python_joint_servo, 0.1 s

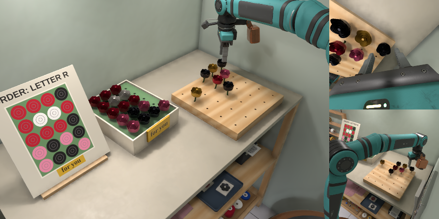R joints 15 15 86 -3 80 115, 777 -204 915, -3 -4 -100, 77 -64 0, 56. Camera 71 706 1515, 60 -50 -63, -63 -77 1
arm.servo_j([0.264, 0.264, 1.498, -0.045, 1.400, 2.013])
arm.gripper.move(0.056)

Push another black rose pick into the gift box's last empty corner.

arm.servo_j([0.262, 0.263, 1.499, -0.046, 1.398, 2.015])
